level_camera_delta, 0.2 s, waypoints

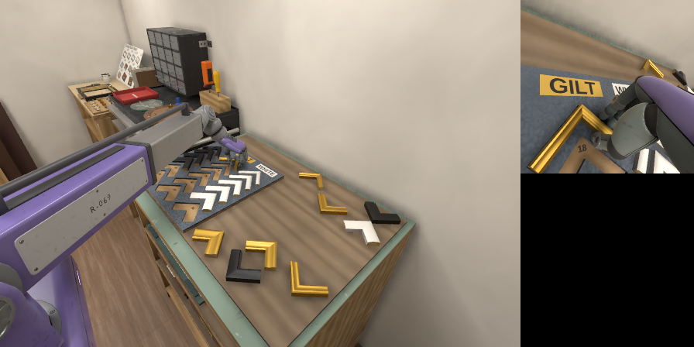R -92 551 878, -3 100 1, 100 3 3, 18, tips 16 30 124, 21 65 123, 3 61 124, -8 32 78, -19 33 70. Base. Camera 590, 0 57 82, 100 -1 0

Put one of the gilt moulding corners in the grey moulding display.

R500501500500500500508t499498498i502503500m503508499r500500500l500500500 B500500500
